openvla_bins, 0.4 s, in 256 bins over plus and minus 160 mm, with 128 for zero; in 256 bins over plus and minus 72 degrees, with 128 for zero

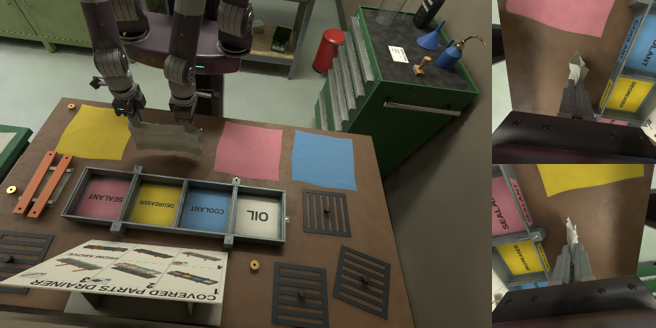R -355 -138 811, -8 53 85, 9 -84 53, 9. L -185 -122 818, -8 52 85, -8 85 -53, 3. Base. Camera 812, 8 -53 -85

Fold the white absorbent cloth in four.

126 148 115 128 128 128 14 126 149 115 128 128 128 0 128 128 128
